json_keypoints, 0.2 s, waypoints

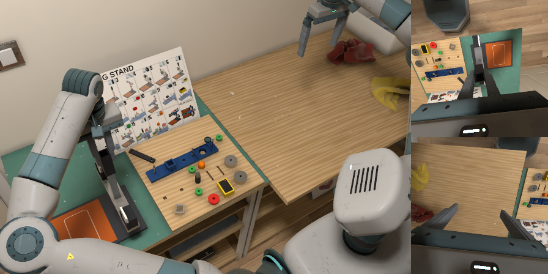R 683 -399 348, 0 0 -100, 0 100 0, 128. L 566 391 311, 1 0 -100, -9 100 0, 27. Camera -92 431 1123, 57 -30 -76, -44 -90 2
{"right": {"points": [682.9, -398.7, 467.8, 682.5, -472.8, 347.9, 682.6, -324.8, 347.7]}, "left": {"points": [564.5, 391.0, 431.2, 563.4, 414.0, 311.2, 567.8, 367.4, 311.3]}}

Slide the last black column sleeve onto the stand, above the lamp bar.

{"right": {"points": [682.6, -398.5, 467.9, 682.5, -472.8, 348.1, 682.2, -324.8, 347.7]}, "left": {"points": [564.8, 390.7, 416.2, 565.1, 400.5, 296.2, 567.0, 380.2, 296.3]}}
